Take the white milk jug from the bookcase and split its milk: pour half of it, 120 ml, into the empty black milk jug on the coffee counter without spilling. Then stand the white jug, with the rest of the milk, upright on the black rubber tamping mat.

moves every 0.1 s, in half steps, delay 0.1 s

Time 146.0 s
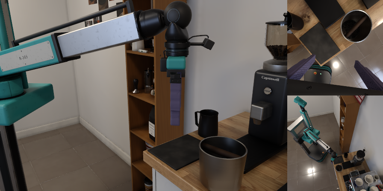C517 R521568413500600500483500402128e500503424

hold
R497498512500498498500
R493492527501496496497
R489486555501492494500
R483478580504488493497
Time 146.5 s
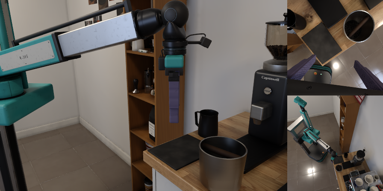C517 R520566419503600501486501401125e496502429

R479474598505486489500
R476470607505486487500
R476472609505484489500
R478470610505484489495
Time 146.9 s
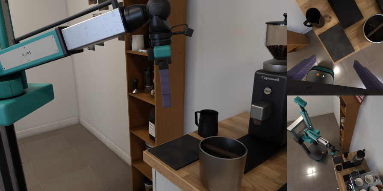C517 R515560443511599505498505400117e485498446

R478470610505484489500
R477470612505484487497
R475470611505484487500
R475472611507484487500
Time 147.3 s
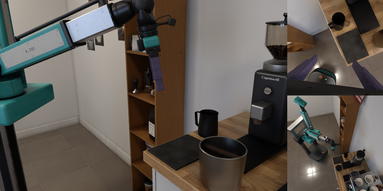C517 R510554464519598509509507401114e474494464

R476470609507484489500
R478470610507482489495
R477470612505482487500
R475470611505484487500
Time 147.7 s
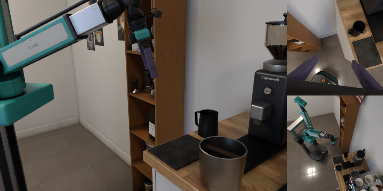C517 R505548487526595515522509403109e464491480

R475470611505484489500
R476470609507484489495
R476470609507484487500
R475470611507484487497
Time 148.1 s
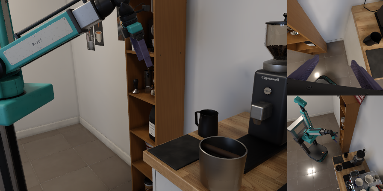C517 R498541513533592522535510407101e454488496

R475470613505484487500
R475470611505484489500
R475470611505484489500
R475468611507482487495
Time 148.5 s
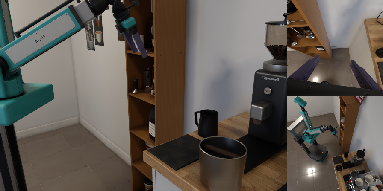C517 R494535534538588528544509411101e446485511

R475468611507482487500
R475468611507484487500
R475470611505484487500
R473470611505482489495
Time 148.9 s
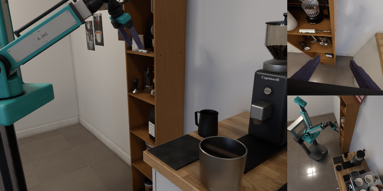C517 R488529557542583536555508417096e438483526

R473468611507482489500
R475468611507484487497
R475470611505484487500
R473470611505484487500
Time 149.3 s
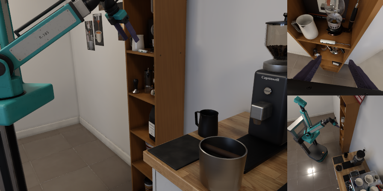C517 R482522580545578543565505424088e432481541

R473468613507482487500
R473468611507482487496
R483472607505484489500
R497476600504488491500
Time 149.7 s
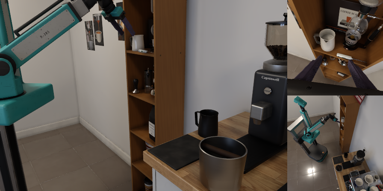C517 R477515606546572552575500434084e428478555

R511484581503492495500
R520494552
R519498525
R508500508
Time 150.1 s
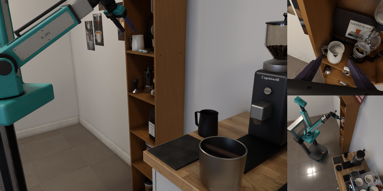C517 R480514616546571554576500435084e431477565

hold
R500500500
hold
R502502500
R506512508
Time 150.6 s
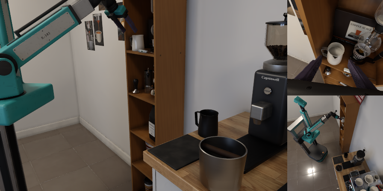C517 R480514616546571554576500435084e431477565

R513522515500502500500
R521534524500504500500
R524540528500504500500
R526542529
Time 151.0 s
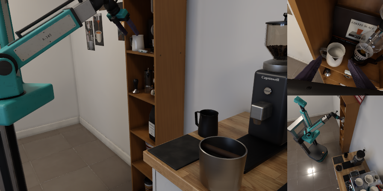C517 R484521621547571553575500434084e434482570

R526538527500502500500
R525536526
R521532524
R520528521
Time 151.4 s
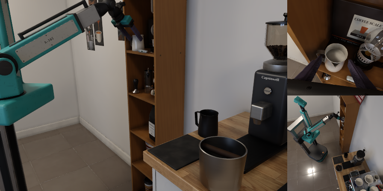C517 R489528626547571552574500433084e438489575

R516524518
R515520516
R511516513
R507510506
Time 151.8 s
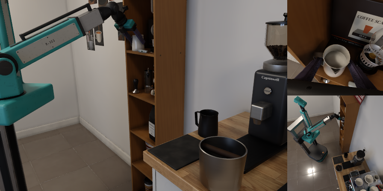C517 R492533630547571552574500433084e441492578

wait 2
R500500500500500500460
R500500500500500500460
R500500500500500500460
hold
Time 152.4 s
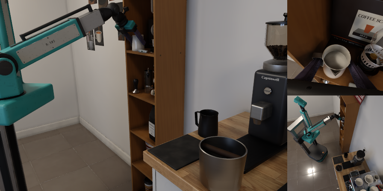C517 R492533630547571552574500433084e441493578

hold
R500500500500500500460
R500496500500500498490
R503488497500500498490
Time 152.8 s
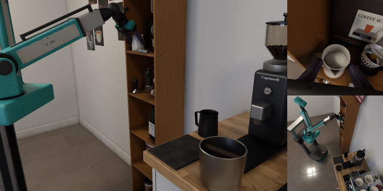C517 R492533630547571553574500433075e441493578

R505478495500500500490
R504472493500500500500
R504474493
R501482494
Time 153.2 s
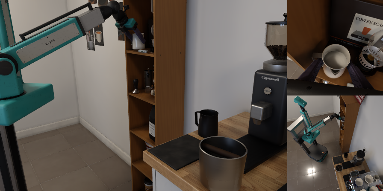C517 R493529629547571552574500433075e442489577

hold
hold
hold
hold
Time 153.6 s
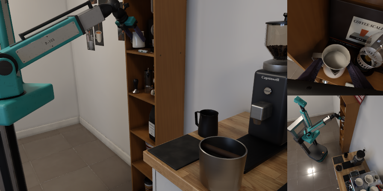C517 R493528629547571552574500433075e442488577

R487496487
R472494471
R453490448
R441488428
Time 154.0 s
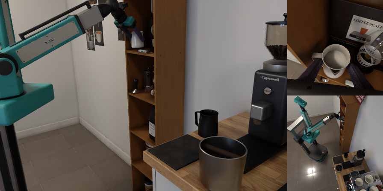C517 R489528625547571552574500433075e437488572

R439486411
R452486402
R482486397
R515488393
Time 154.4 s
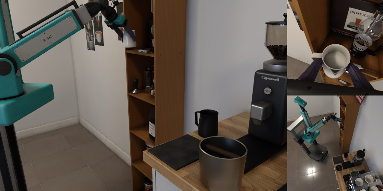C517 R479525603547571553574500433075e428487554

R542488395
R557490399
R563494402
R565500402
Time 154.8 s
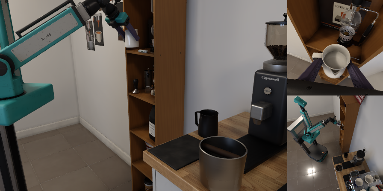C517 R489523582547571553575500434075e437486536

R562508404
R562516404
R560524405500502500500
R559530407
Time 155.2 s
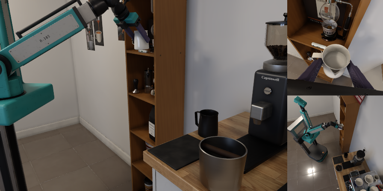C517 R501526565547571553575500434075e448488520

R559538409
R556542411500500500500
R556546411
R556548411
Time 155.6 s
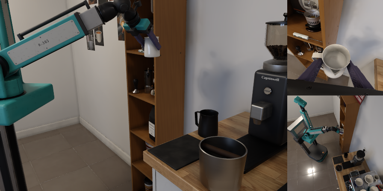C517 R515536543546571553575501434075e459496505

R556546413
R554546412
R554546410
R556546411
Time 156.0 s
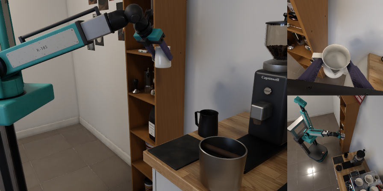C517 R525545527546571553575501434075e471504489

R556546413500502500500
R556546413
R554548412
R556546413
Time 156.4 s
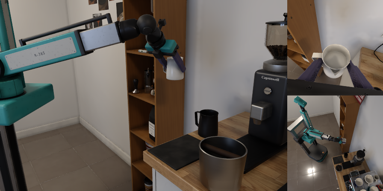C517 R538555509546571553575502433075e483512474

R556546411
R554546412
R551542416
R547540423
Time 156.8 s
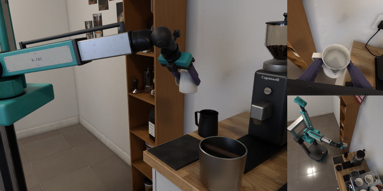C517 R550566491546571554575502433075e495521458

R537530441
R523518462
R510506482
hold
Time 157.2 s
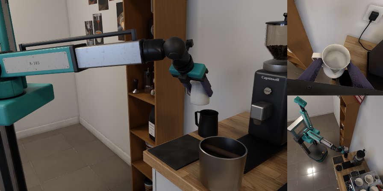C517 R557572480546571553574501433075e501525450

hold
hold
hold
R504496501505500497500
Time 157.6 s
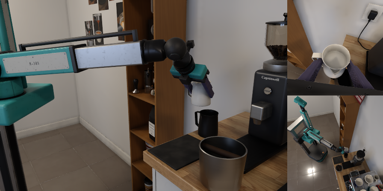C517 R557572480547571553574501433075e501525450

R512496501510500492500
R520498501515500487500
R526498504518500484500
R532496504521500480500
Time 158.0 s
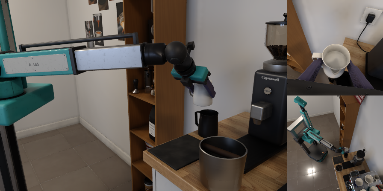C517 R560572481551563559574502433075e501530447

R534496504524500477500
R534494502526500475500
R533496500526500477500
R530496497526500477500
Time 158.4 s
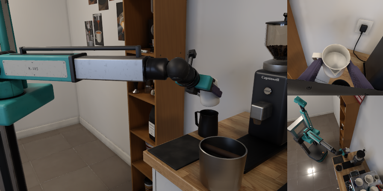C517 R567571481559543568575502434075e503543442

R528498494524500477500
R527498492524500477500
R522496493522500478500
R513496497518500484500
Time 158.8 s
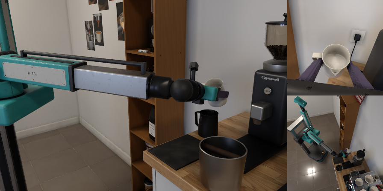C517 R573572480564520574575502434075e506556437

R504494501515500487500
R500494502513502489500
R500494500510502492500
R500494500508500494500
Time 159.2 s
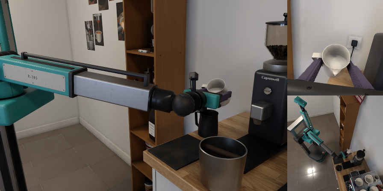C517 R575571480566507575575502434075e505563437

R500492502508498494500
R500492502508500492500
R501492502508500492500
R501492502508500492500
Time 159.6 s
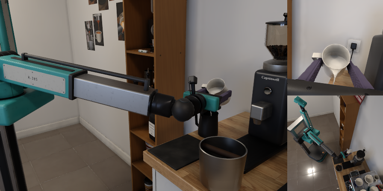C517 R575570480566499575575502434075e506567437

R502494500508500494500
R500494500508500494500
R500492502508500494500
R500492502508500492500
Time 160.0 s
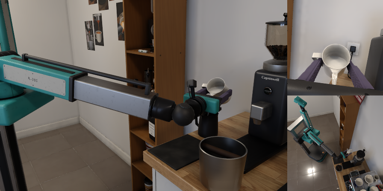C517 R575569481566492575575502434075e506570437

R500492500508500492500
R498492500508500492500
R498492500508500494500
R500492500508500494500
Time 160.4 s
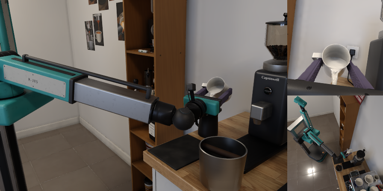C517 R575567481565484574575501434075e507574437

R500494500508500494500
R500492500508500492500
R498492500508500492500
R498492500508500494500
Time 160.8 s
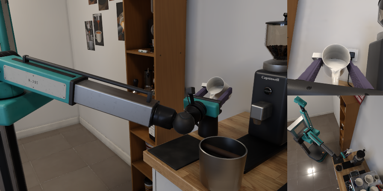C517 R575566481564477573575501434075e507577438

R498492500508500494500
hold
hold
R499498498
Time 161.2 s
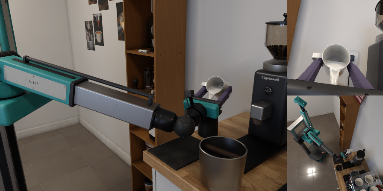C517 R575566481563472572575501434075e508579438

hold
R499498498
R498498500
R497498497
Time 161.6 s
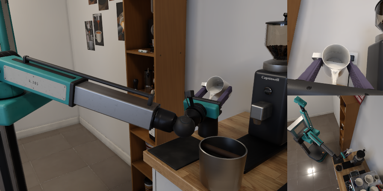C517 R575566480563473572575501434075e507579438

hold
hold
R498498500
R496498499
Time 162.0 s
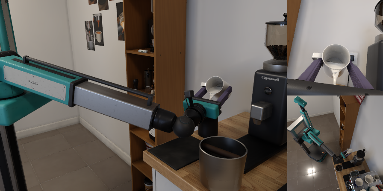C517 R574566480563473572575501434075e507579438

R497500497500500500500
R500504500493500504500
R502508500485500513500
R501508502479500520500
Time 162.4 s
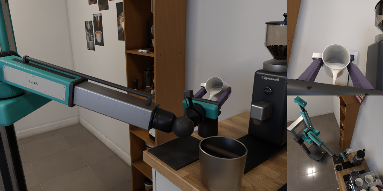C517 R574566480564477573575501434075e506576437

R500508502476500523500
R497504497474500525500
R494498492473500526500
R489494487471500526500
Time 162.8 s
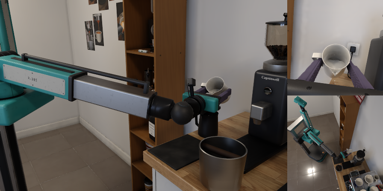C517 R574568479566502575575502434075e505561436

R486494482471500526500
R479494476471500526500
R469492468473502526500
R449490449474504525500
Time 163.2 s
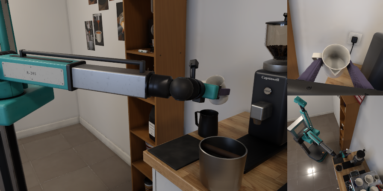C517 R569567474562534571575502433075e503543434

R432488430476504523500
R421494419481504520500
R420502415484504517500
R419518417484504515500
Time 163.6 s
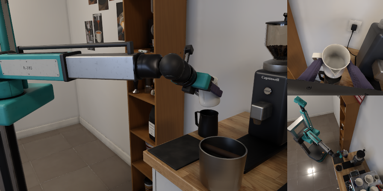C517 R554566458558554562572502430075e491530426

R421532419484504517500
R422546422486504517500
R427556427486504515500
R442568441489504512500
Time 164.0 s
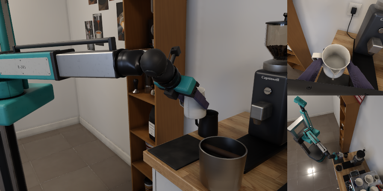C517 R540574443553565554569503428075e480530417

R459578457492502508500
R478580478
R494572492498500501500
R500556500
